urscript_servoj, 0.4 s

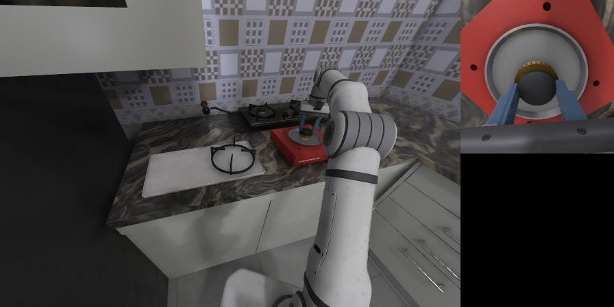R joints 0 37 54 0 89 2, 701 1 113, 0 0 -100, 3 100 0, 46. Torso joints 327. Camera 6 173 479, 74 21 -64, 27 -96 0
servoj([-0.0010, 0.6424, 0.9447, 0.0007, 1.5550, 0.0333])
rq_move(149)
set_torso([0.327])

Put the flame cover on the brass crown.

servoj([-0.0007, 0.6403, 0.9618, 0.0013, 1.5391, 0.0330])
rq_move(172)
